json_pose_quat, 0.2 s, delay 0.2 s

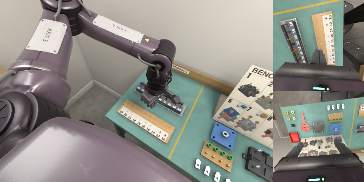R 482 -353 322, 0 0 -100, 0 100 0, 110. L 400 151 112, 0 0 -100, -97 24 0, 4. Base. Head 35 54. Camera 115 41 640, 47 33 -81, 57 -82 0
{"right": {"position": [0.482, -0.353, 0.322], "rotation": [0.001, 0.000, -1.000, -0.001], "gripper": 0.110}, "left": {"position": [0.400, 0.151, 0.112], "rotation": [0.002, 0.614, -0.789, 0.001], "gripper": 0.004}, "base": [0.000, 0.000, 0.000], "head": [0.610, 0.949]}

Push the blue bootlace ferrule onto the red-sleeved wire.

{"right": {"rotation": [0.001, 0.000, -1.000, 0.000]}, "left": {"position": [0.468, 0.221, 0.112], "rotation": [0.000, 0.615, -0.789, 0.001], "gripper": 0.000}, "head": [0.608, 0.949]}
